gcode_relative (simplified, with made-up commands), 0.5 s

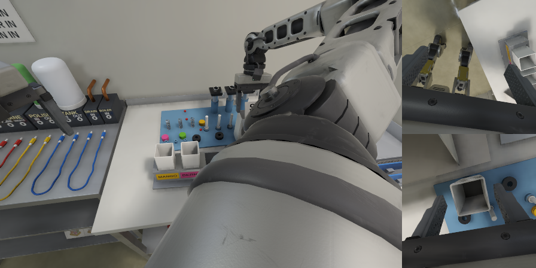R 169 -586 169, -16 25 -96, 82 57 1, 68. L 396 -78 335, 0 0 -100, 0 -100 0, 110. Base. Head -61 46. Camera 80 -71 540, 34 -61 -72, -87 -49 0

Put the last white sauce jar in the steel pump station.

T1 G91 G1 X0.6 Y-2.6 Z-19.9 A-0.2 B0.4 C0.5 S68.5
